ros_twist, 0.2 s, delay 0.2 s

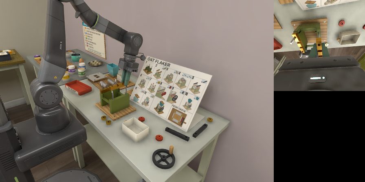R 423 -105 1038, -26 0 -97, 0 -100 0, 16. Base. Camera -84 -776 1431, 59 66 -47, 76 -66 2

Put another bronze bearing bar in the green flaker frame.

twist: {linear: {x: 0.001, y: 0.002, z: -0.020}, angular: {x: 0.00, y: 0.00, z: 0.00}}
gripper: {position: 0.000}
cmd_vel: {linear: {x: 0.000, y: 0.000}, angular: {z: 0.00}}
